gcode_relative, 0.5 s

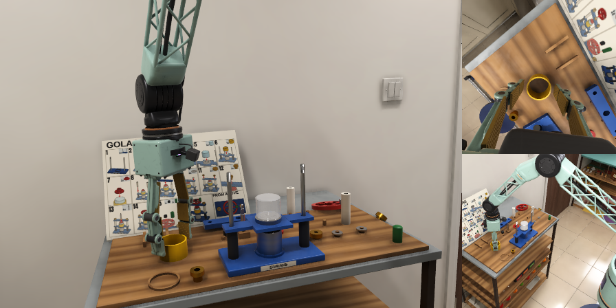R 911 85 938, 0 0 -100, 58 -81 0, 88. Base. Camera 144 268 1270, 90 -41 -18, -42 -90 -6

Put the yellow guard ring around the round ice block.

G91 G1 X0.2 Y0.0 Z-0.4 A0.0 B0.0 C0.0 S59.8
